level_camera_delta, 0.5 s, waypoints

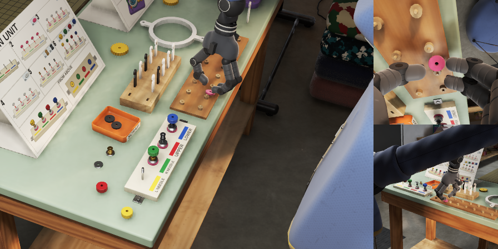R 138 1175 1391, -14 97 -20, 77 -2 -63, 27, tips 0 -26 159, 15 23 160, -15 24 160. Base. Camera 2071, 4 69 72, 100 -6 0

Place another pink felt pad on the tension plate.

R499518499497497504501t500500500i500500500m500500500 B500500500
